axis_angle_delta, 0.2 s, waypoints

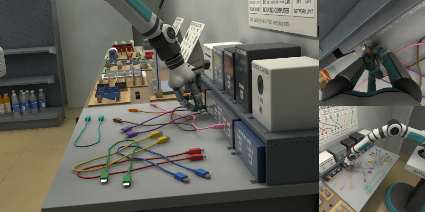R 712 381 43, 41 2 -91, -91 -4 -41, 25, tips 0 28 100, 12 -3 148, 10 13 147, -10 13 148, -13 -1 148. Base. Camera 522 -1011 379, 4 97 -23, 100 -6 -7

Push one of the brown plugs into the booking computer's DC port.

position: 0.6 -0.1 0.3; rotation: -0.04 0.03 -1.00 1.5; gripper: 0.9; thumb: 0.0 0.0 0.0; index: -0.4 -0.2 -0.4; middle: -0.9 -0.7 -0.5; ring: 0.8 -0.9 -0.5; little: 1.2 -0.8 -0.7
base: 0.0 0.0 0.0
